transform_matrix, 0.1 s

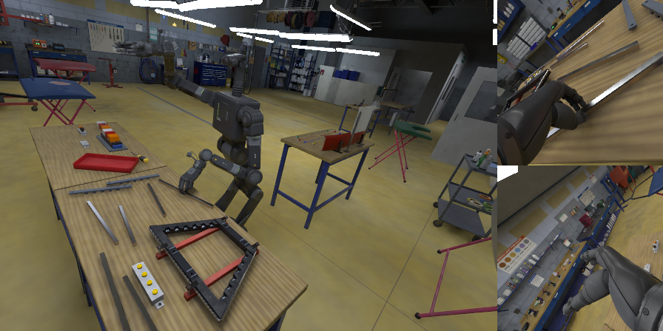R 553 -244 1531, 87 47 -11, 47 -88 -1, 96, tips 15 -12 123, 21 106 124, 4 106 125, -13 107 122, -28 104 102. L 375 205 874, 11 5 -99, -91 -39 -12, 11, tips 15 -38 125, 22 -65 127, 4 -63 126, -10 -40 66, -21 -39 60. Base. Camera 786 1231 1587, -56 -71 -43, -82 56 15
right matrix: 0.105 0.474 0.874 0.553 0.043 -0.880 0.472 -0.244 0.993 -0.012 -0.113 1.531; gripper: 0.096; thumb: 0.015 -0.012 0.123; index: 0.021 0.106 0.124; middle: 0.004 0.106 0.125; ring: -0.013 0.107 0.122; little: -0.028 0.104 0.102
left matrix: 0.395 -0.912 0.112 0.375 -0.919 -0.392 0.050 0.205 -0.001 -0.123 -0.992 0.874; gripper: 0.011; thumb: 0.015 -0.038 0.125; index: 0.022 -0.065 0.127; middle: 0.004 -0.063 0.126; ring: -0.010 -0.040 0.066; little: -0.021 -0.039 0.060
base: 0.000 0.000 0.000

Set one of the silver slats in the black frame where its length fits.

right matrix: 0.105 0.474 0.874 0.553 0.044 -0.880 0.472 -0.244 0.993 -0.011 -0.113 1.531
left matrix: 0.395 -0.912 0.111 0.375 -0.918 -0.392 0.050 0.206 -0.002 -0.122 -0.993 0.874; gripper: 0.000; thumb: 0.015 -0.048 0.122; index: 0.022 -0.061 0.126; middle: 0.004 -0.060 0.124
